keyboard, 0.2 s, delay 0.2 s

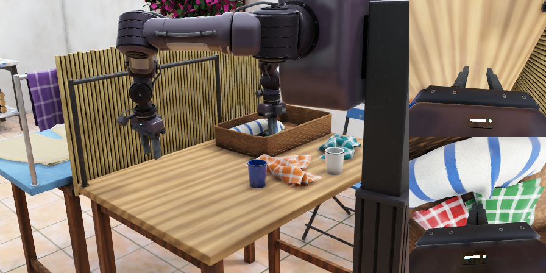R 242 550 1798, 0 100 -1, 84 0 55, 2. L -189 467 1374, 4 99 16, -67 -9 74, 42. Camera 583, -2 29 96, 100 5 0

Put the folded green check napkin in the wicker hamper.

R> a3 f1 s5 q3 x2
